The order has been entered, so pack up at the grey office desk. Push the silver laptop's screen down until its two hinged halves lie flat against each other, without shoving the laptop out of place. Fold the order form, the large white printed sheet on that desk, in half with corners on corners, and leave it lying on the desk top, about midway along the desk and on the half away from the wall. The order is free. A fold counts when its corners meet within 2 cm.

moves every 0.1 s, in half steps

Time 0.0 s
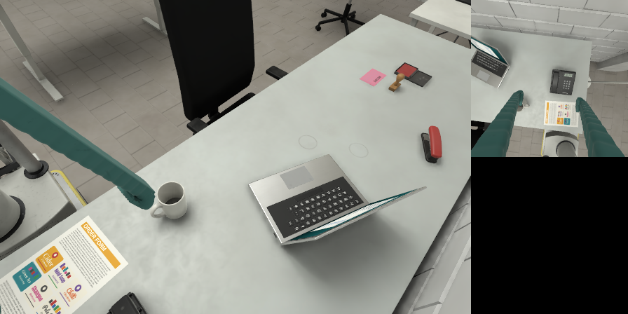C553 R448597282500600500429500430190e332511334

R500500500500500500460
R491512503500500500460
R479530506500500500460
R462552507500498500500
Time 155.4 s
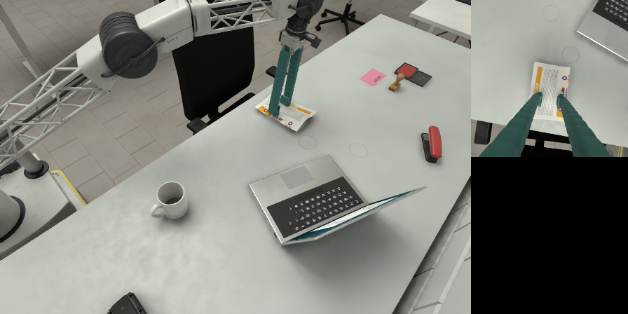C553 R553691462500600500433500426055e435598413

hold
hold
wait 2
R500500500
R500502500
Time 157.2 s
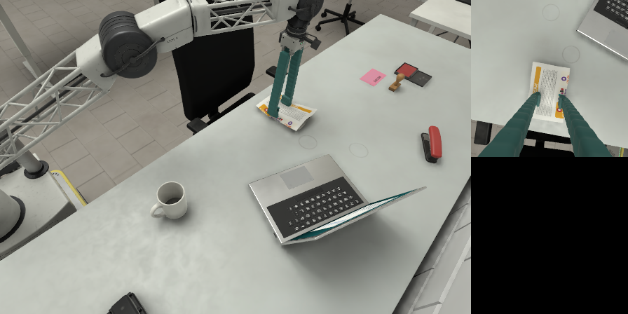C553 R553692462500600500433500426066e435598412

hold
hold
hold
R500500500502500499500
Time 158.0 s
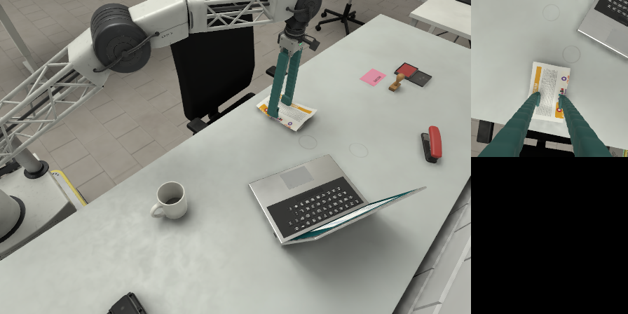C553 R553692462502600503433504426068e431591410

R503496503501500497512
R506502504
R504498505
hold
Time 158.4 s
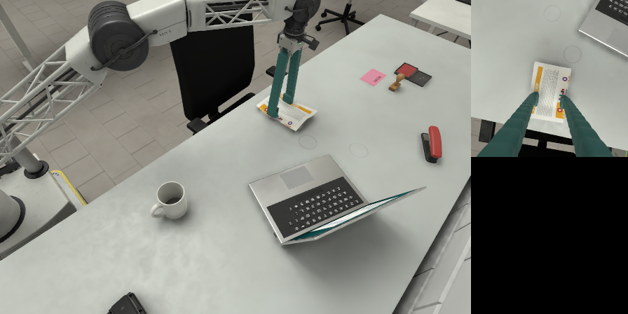C553 R554691463503600503433505426080e431591410

hold
R500500500499500503500
R500502500497500503500
R500504500495500504500
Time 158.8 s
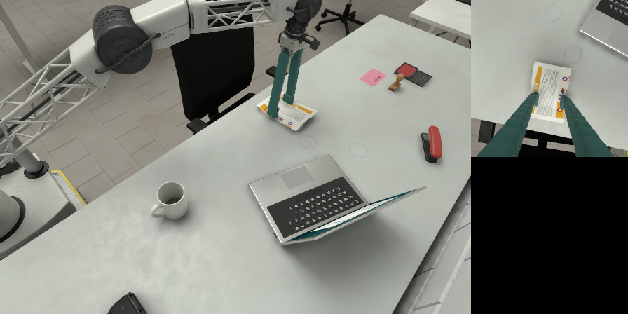C553 R554692463502600502433503426080e433594411

R497500499495500504500
R500504500
hold
hold
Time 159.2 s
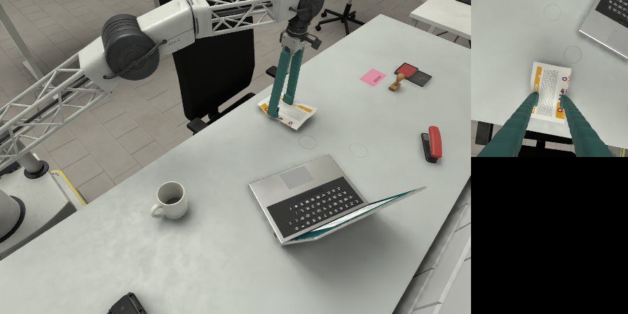C553 R554692463501600500433501426080e436600413

hold
hold
hold
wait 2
R498502501
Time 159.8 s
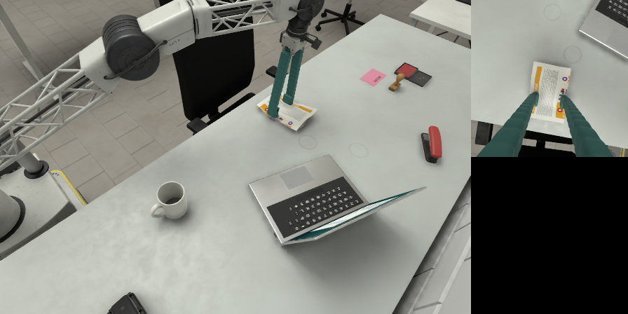C553 R554692463500600500433500426080e436600413

R500504500
hold
R499502498
R497502499
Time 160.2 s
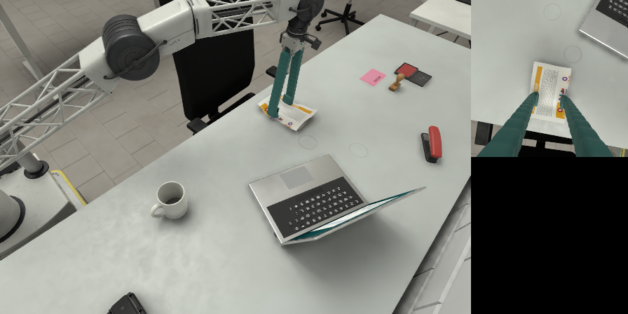C553 R554692463500600500433500426080e436600413

hold
R500504500500500500495
hold
hold
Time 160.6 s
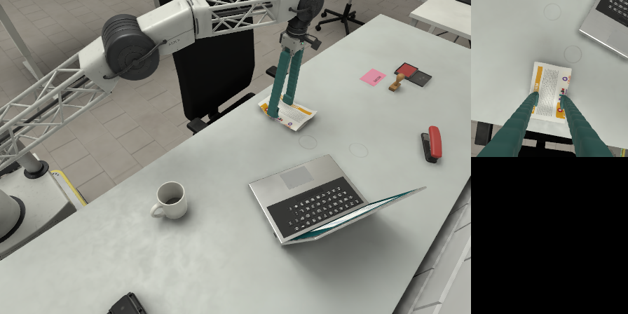C553 R554693463500600500433501426080e436600413

hold
hold
hold
R497504499500500500494
